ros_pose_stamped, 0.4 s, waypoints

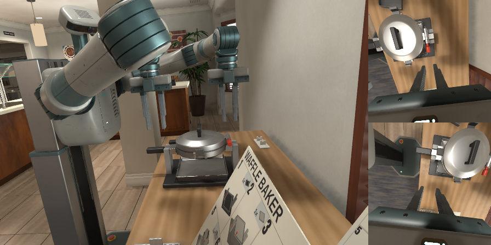R 342 -163 1021, 0 1 -100, 100 -3 0, 40. L 593 -135 1023, 0 0 -100, 100 -2 0, 25. Base. Camera 500 -920 1217, -8 97 -25, 99 6 -9
right_pose: {position: {x: 0.3419, y: -0.1629, z: 1.0209}, orientation: {x: -0.717, y: -0.697, z: -0.003, w: 0.002}}
right_gripper: {position: 0.0398}
left_pose: {position: {x: 0.5930, y: -0.1355, z: 1.0227}, orientation: {x: -0.714, y: -0.700, z: 0.000, w: 0.000}}
left_gripper: {position: 0.0254}
base: {forward: 0.0000, left: 0.0000, turn_left: 0.000}

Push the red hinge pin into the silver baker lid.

right_pose: {position: {x: 0.3427, y: -0.1730, z: 1.0241}, orientation: {x: -0.717, y: -0.697, z: 0.001, w: 0.000}}
left_pose: {position: {x: 0.5934, y: -0.1345, z: 1.0225}, orientation: {x: -0.714, y: -0.700, z: 0.000, w: 0.001}}
